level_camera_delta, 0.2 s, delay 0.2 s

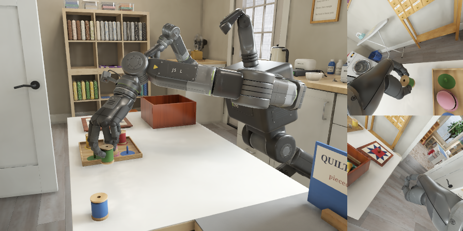R -106 136 1415, 0 100 1, -93 0 -36, 0, tips 33 78 95, 29 110 121, 6 40 64, -10 37 59, -22 38 55. L -169 261 653, -1 100 0, 57 0 82, 24, tips 15 -27 124, 24 -66 125, 6 -67 125, -10 -41 57, -21 -40 52. Base. Camera 328, 0 25 97, 100 0 0

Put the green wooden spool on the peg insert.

R500500500500500500500t500500501i500500500m500500500r500500500l500500500 L448485581500467500486t500483495i499508498m500510496r499498499l500498498 B500500500
